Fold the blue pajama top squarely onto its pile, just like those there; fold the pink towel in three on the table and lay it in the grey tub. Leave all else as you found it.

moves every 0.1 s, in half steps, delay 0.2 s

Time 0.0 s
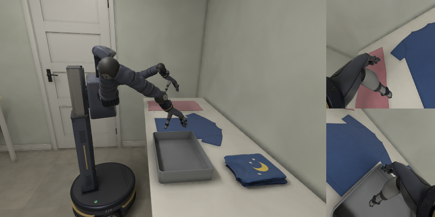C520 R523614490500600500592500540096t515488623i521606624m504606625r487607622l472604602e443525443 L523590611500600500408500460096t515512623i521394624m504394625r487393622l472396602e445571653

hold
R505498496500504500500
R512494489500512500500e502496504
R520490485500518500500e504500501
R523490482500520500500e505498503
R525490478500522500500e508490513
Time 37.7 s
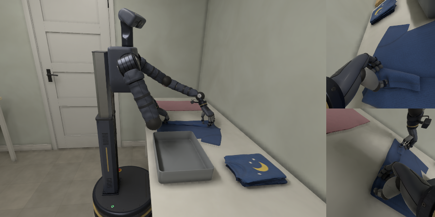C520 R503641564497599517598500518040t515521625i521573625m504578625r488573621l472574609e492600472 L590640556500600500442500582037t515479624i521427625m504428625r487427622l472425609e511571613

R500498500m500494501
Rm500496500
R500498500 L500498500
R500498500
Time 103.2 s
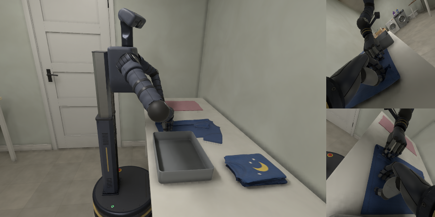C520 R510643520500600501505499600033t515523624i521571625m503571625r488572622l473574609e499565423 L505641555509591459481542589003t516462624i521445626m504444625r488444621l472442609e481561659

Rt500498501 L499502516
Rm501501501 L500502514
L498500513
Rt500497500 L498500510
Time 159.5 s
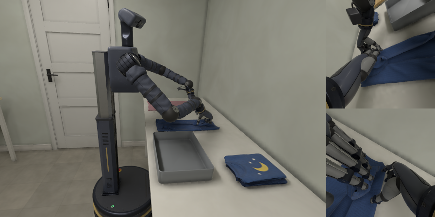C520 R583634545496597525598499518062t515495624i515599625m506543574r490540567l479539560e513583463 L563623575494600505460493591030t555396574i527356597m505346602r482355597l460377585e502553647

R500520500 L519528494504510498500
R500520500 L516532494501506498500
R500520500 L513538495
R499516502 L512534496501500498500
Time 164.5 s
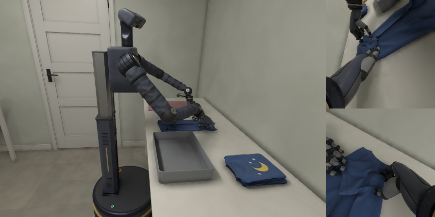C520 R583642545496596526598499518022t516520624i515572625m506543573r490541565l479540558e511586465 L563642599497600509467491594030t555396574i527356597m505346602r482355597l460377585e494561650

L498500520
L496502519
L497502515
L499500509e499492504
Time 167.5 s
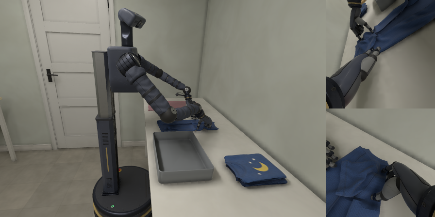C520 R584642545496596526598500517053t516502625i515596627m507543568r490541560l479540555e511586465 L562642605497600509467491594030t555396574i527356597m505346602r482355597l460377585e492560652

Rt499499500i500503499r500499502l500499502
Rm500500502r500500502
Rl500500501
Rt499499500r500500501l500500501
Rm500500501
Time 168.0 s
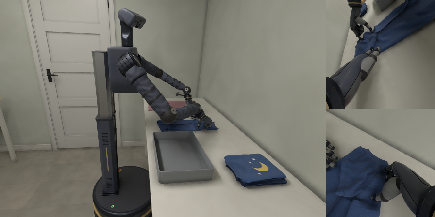C520 R583642545496596526598499517053t516502625i515596627m506543572r491541564l478539558e511586465 L562643605497600509467491594030t555396574i527356597m505346602r482355597l460377585e492560652

Rr500500501
hold
Rm500500501
L500498500
R498504499 L497486500
R498498499 L494472501
R500492497l500500501 L493462500
R501486498 L490460498
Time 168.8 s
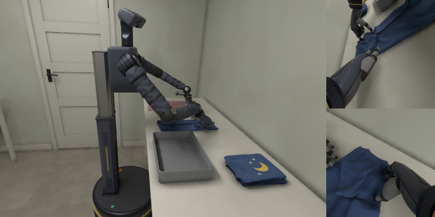C520 R583642545496596526598500517054t516501625i515596627m506543573r491541564l478539558e511586465 L561640605497600509467491594030t555396574i527356597m505346602r482355597l460377585e491558654

R500482500 L487464498
R500482500 L485472497
R500484500t500491500i500505499m500500501r500500502 L485480494500498500500
R500486500 L482486490499496502500
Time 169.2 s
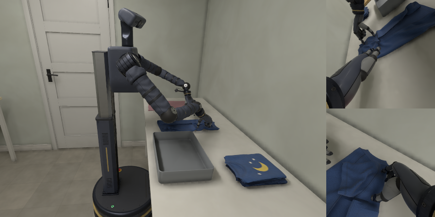C520 R583639545496597526598500517054t515501625i515596627m506543573r491541565l478539559e512585464 L559632604498600509467491594030t555396574i527356597m505346602r482355597l460377585e489555658

L487494494
hold
R500500500
hold
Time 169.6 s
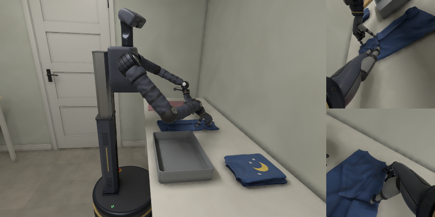C520 R583637545496597526598500517064t515492624i515600626m506543574r491541566l478539559e512585463 L556630603497600508466491594030t555396574i527356597m505346602r482355597l460377585e488554659

Rt500504500i500498500 L500500497
R500494500 L490496490501498498500
R500490500t500504500 L477492484503496500500
R500492500500498500500t500504500 L470490479502494501500
R500494500498498499500t499504500 L468490475500492500500e492484511
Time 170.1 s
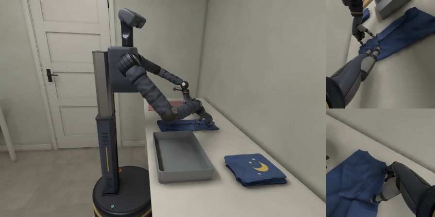C520 R584636545496597526598500517057t516497625i515594627m506543574r491541566l478539559e512584463 L554630601497600509464490593030t555396574i527356597m505346602r482355597l460377585e487553660

R504496501498496499500t499504500 L465492470500494500500e490488510
R509496501496496499500t500504500i500508498 L461492468502494501500e490496508
R513496502496494499500t500504500 L456494465502494501500e490498508
R515496503496494499500t500504500 L454494461502494501500e494496505
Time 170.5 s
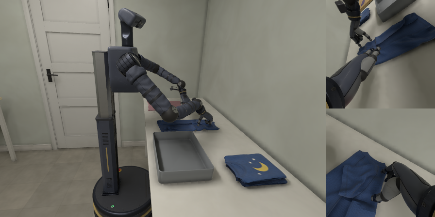C520 R584635545496597524598500520052t515502625i515595627m506543574r491541566l478539559e513583464 L546628595496599510460490591030t555396574i527356597m505346602r482355597l460377585e484551662

R519496504496494499500t500504500i500504499 L454494458500494500500
R522496503497494498500t500503500 L453492455500494500500
R522496503497494498500t500503500 L450494456500492503500
R521498505496496499500t500503500 L449496455500492503500
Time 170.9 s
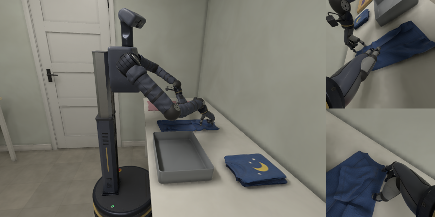C520 R589634545495598521597499524051t515506625i515601625m506543574r491541566l478539559e516581466 L537626587496599510456489589030t555396574i527356597m505346602r482355597l460377585e483551663

R522498503496496499500t500503500 L449496455502494501500
R520500502496494499500t500503500 L449496455500494500500
R519498504497494498500t500503500 L449496455500494500500
R517500504497494498500 L450498456502494501500
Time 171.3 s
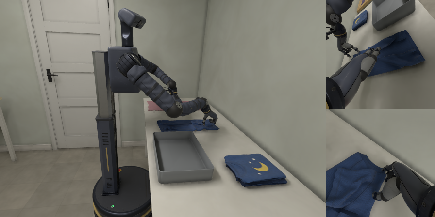C520 R593634546495598517596500528048t515509625i515602625m506543574r491541566l478539559e519579469 L526625577494599510451488586030t555396574i527356597m505346602r482355597l460377585e482554662

R515502503496496499500t500503500 L452498457502494501500
R516502501496496499500 L454498458502494501500
R515502503497496498500t500502500 L456498462500494500500
R515504503497496498500t500502500 L460498467500494500500
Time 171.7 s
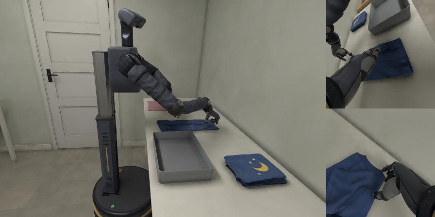C520 R597634546495599514595500532045t515512625i515602625m506543574r491541566l478539559e521577473 L515625568493599511447487584030t555396574i527356597m505346602r482355597l460377585e483560659

R515504503495496497500 L460498470502494501500
R512504504495494497500t500497500 L463502472502494501500
R509506504496494499500t500505499i500492502m500500499r500500499 L465510473e505522482
R507508500496496499500t499500500i500497501m499500500 L466516476
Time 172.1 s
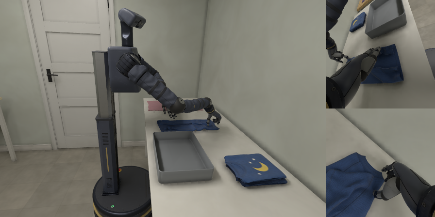C520 R600635547497599511594499535044t515514625i515602625m506543574r491541566l478539559e523575476 L507625562492599511443486581030t555396574i527356597m505346602r482355597l460377585e483566655

R504506501t500502500i500497500 L467526477
R502508501498498499500t500502500i500499499m500500501 L468534480
R500508503t500502500i500498499r499500500 L473538483
R500510500i500497500 L481540489
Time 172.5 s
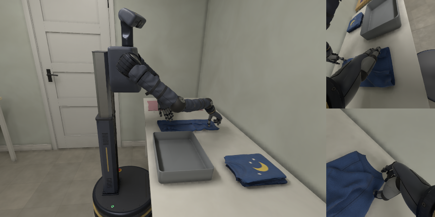C520 R601637547497600509593500537040t515515624i515596626m506543574r491541566l478539559e523575478 L500630557492599511443486581030t555396574i527356597m505346602r482355597l460377585e482572651

R498512499t500501500i500495500 L490538493
R500514500t500501500i500495500 L495536497
R500514500i499496500 L498532499
R500512500t500501500i500496500 L500530500
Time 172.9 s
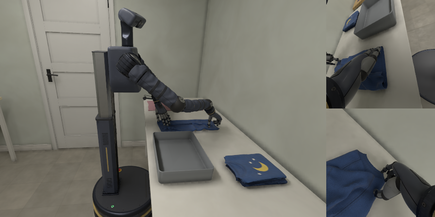C520 R601640547497600509593500538035t515517624i516591626m506543575r490541566l478539559e523575479 L497638555492599512443486581030t555396574i527356597m505346602r482355597l460377585e480576649

R500508500t500501500i500496500 L500518500
Rt500502500i500496500 L500506500
Rt500497500i500496500
Ri500496500
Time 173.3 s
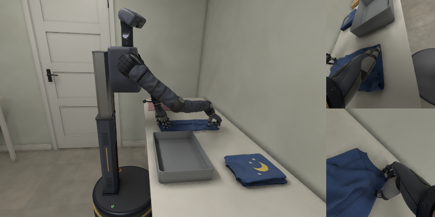C520 R601641547497600509593500538032t515518624i515586626m506543575r490541566l478539559e523576480 L497642555492599511443486581030t555396574i527356597m505346602r482355597l460377585e479578649

Ri500496500
Ri500496500 Lm499501501
Ri500495500
Ri500495500
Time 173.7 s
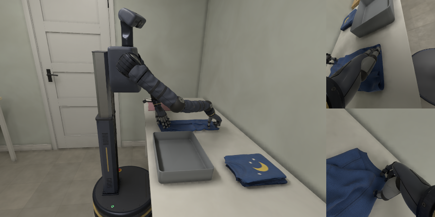C520 R601641547497600509593500538032t515515624i515581626m506543575r490541566l478539559e523576480 L497642555492599511443486581030t555396574i527356597m505346602r482355597l460377585e479578649

Ri500495500
Ri500495500
Ri500495500 Lm500501500
Ri500495500
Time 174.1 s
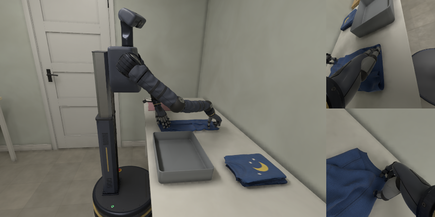C520 R601641547497600509593500538029t515515624i515575626m506543575r490541566l478539559e523576480 L497642555492599511443486581030t555396574i527356597m504347602r482355597l460377585e479578649

Ri500494500 Lm501500500
Ri500494500
Ri500494500
Ri500494500
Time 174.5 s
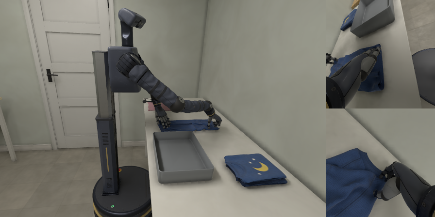C520 R601641547497600509593500537026t515515624i515569626m506543575r490541566l478539559e523576480 L497642555492599511443486581030t555396574i527356597m505347602r482355597l460377585e479578649

Ri500494500
Ri500494500
Ri500494500
Ri501494500
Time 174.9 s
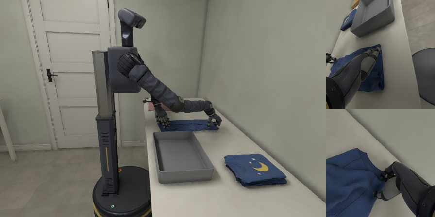C520 R601641547497600509593500537022t515515624i516561626m506543575r490541566l478539559e523576480 L497642555492599511443486581030t555396574i527356597m505347602r482355597l460377585e479578649

Ri501493500
Ri501493500
Ri501493499
Ri501493498
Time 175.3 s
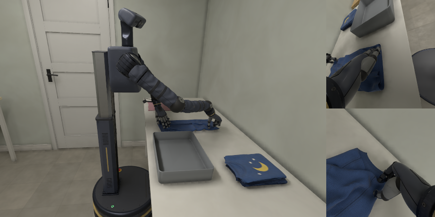C520 R601641547497600509593500537019t515515624i516554626m506543575r490541566l478539559e523576480 L497642555492599511443486581030t555396574i527356597m505347602r482355597l460377585e479578649

Rt501516498i502488495m500500498r500500499
Rt502527494i504479489m500500497r500500497l501500497
Rt503534490i506474485m500500497
Ri504479487m500500497r500500497
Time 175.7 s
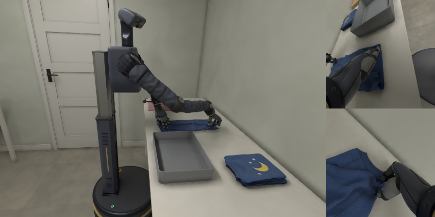C520 R601641547497600509593500537001t516526623i518541622m506543573r490541565l478539558e523576480 L497642555492599511443486581030t555396574i527356597m505347602r482355597l460377585e479578649

Rt502525492i504482489
Rt501514496i501499498m500500499r501500500 L500502500
Rt500496500i497526504m500500503r500500502l500500502
Rt499485501i496542504m500500504r500501503l500500503 L500502500
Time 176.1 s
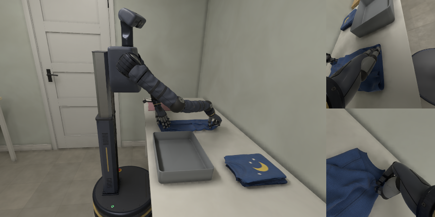C520 R601641547497600509593500537001t516527623i519542622m506543570r490540562l479539556e523576480 L497642555492599511443486581030t555396574i527356597m505347602r482355597l460377585e479578649

Rt499480502i496537502r500500502 L498502499m499500500
Rt499487501i498520499r500500502l500500502
Ri500505499 L499502502
Rt500499500
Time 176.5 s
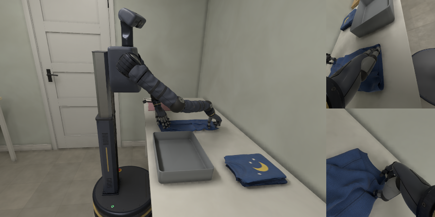C520 R601641547497600509593500537036t515512625i515582625m506543574r490540565l479539559e523576480 L497643555492599511443486581030t555396574i527356597m504347602r482355597l460377585e479578648

L500504500
hold
hold
R498502499 L500500500
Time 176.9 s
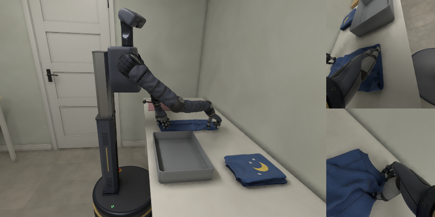C520 R601641547497600509593500537037t515511625i515583625m506543574r490540566l478539560e523576480 L497643555492599511443486581030t555396574i527356597m504347602r482355597l460377585e478578648

L499502502
R500502500 L499504502
R500502500
R499502502 Lm501500501
hold
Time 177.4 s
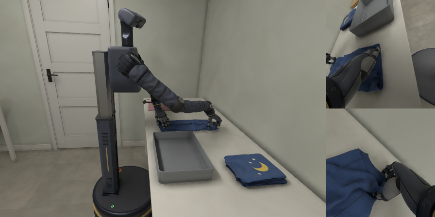C520 R601642547497600509593500537037t515511625i515583625m506543574r490540566l478539560e523576480 L497644555492599511443486581030t555396574i527356597m504346601r482355597l460377585e478578649

hold
Rt501500500 Lm500500499
hold
R502500501 L496502502
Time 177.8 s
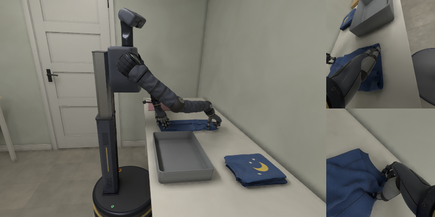C520 R601642547497600509593500538037t515511625i515583625m506543574r490540566l478539560e523576480 L497644555492599511443486581030t555396574i527356597m505346602r482355597l460377585e478578649

R504500501 L493502503
R504500501 L492502504m500499498
R504500501 L491502506m500499497
R504500501 L490500508m500499497
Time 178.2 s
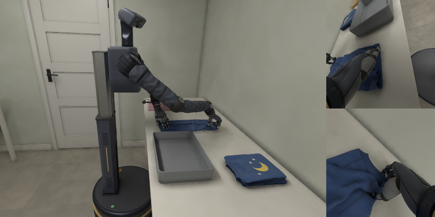C520 R601642547497600509593500538037t515511625i515583625m506543574r490540566l478539560e523576481 L496644556493599511443487581030t555396574i527356597m504347603r482355597l460377585e477578649

R504500501 L488500506m500499496
R503500502 L489502505m500498495
R505500503t500501499 L489500505m500498494
R506500502 L489500505m500500498
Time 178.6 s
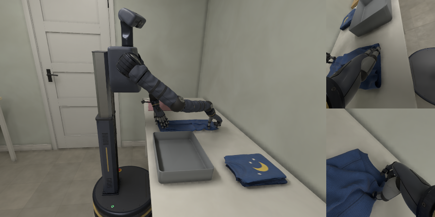C520 R602642548497600509593500537037t515511625i515583625m506543574r490540566l478539560e523575482 L494644557492599511443486581030t555396574i527356597m504346600r482355597l460377585e475578650

R504500501 L491500506m500500501
R503500502t499500500 L491500506m500499501
R503500502 L492500504m500499501
R503500502t499500501 L492500504m500503504
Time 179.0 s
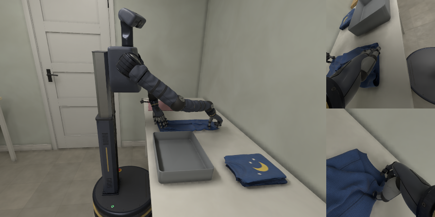C520 R603642548497600509593500538037t515512624i515583625m506543574r490540566l478539560e524575483 L492644558492599511443486581031t555396574i527356597m504344598r482355597l460377585e474578652

R503500500 L493500503
hold
hold
Rt500501500 Lm500500501
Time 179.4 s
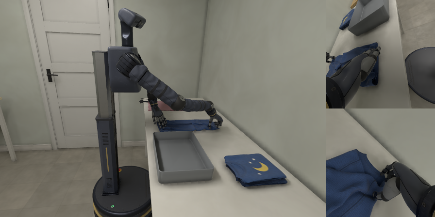C520 R604642548497600509593500537037t515511625i515583625m506543574r490540566l478539560e524575484 L490644559492599511443486581030t555396574i527356597m504346601r482355597l460377585e473578652

hold
R500500500500500497500 Lm500501502
R498498499504500488500
R497496498509500480500 L500502500
R495496497507500483500 L500504500
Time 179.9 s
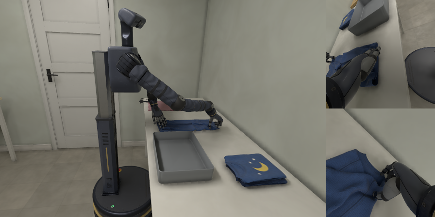C520 R604642548500600510593496537037t515511625i515583625m506543574r490540566l478539560e523576482 L490644559492599511443486581030t555396574i527356597m504346602r482355597l460377585e473578652

R497500498503500492500
R499502502 Lm501501501
hold
L500502500
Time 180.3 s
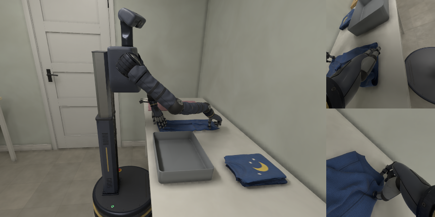C520 R603641548508599513592488537036t515512625i515583625m506543574r490540566l478539560e521578478 L490644559492599511443487581030t555396574i527356597m504346602r482355597l460377585e473578652

Rt501499500
Lm500502502
R500504500 L500502500
R502504501 L499504502
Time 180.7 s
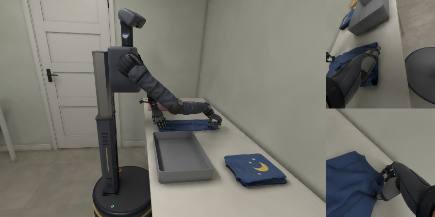C520 R603641548508599513592488537036t515512624i515583625m506543574r490540566l478539560e521578478 L490645559493599511443487581030t555396574i527356597m504346602r482355597l460377585e473578652

R500506500
hold
R499506502 L500504500
Lm500503503
R500508500
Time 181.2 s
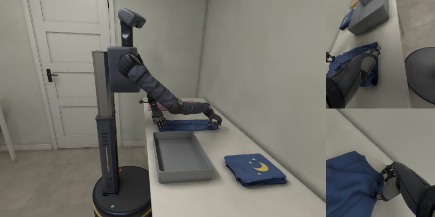C520 R604641548508599513592488537037t515511624i515583625m506543574r490540566l478539560e521578479 L490645559493599511443487581030t555396574i527356597m504346601r482355597l460377585e472578652

R500508500501500498500t501499500 Lm501503504
Lm501503504
hold
L502504501m501504504
